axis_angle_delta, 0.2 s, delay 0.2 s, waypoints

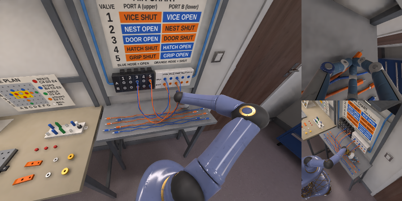R 575 -265 40, 43 -55 -72, -47 -81 35, 1, tips 0 -7 147, 7 5 147, -7 7 148. Base. Head -10 41. Camera 23 136 617, 74 -13 -66, -18 -98 0

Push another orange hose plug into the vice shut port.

position: -0.1 -0.5 0.0; rotation: 0.23 0.44 -0.87 0.3; gripper: 0.0; thumb: 0.0 1.1 -0.6; index: 0.0 -0.1 0.0; middle: 1.5 -1.2 -1.1
base: 0.0 0.0 0.0
